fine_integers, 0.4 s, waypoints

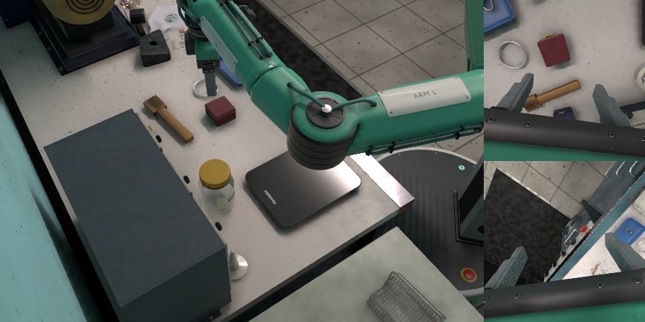R 532 -238 301, 0 0 -100, 0 100 0, 110. L 693 177 161, -1 1 -100, -30 95 1, 84. Camera 433 927 893, 15 -58 -80, -97 -22 -2
53210,-23803,30105,-36,31397,32,11000,69262,17690,16055,4816,-30957,-109,8400

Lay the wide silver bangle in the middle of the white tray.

53154,-23894,30047,-28,31400,22,11000,74026,7236,8705,6679,-30729,-123,8400
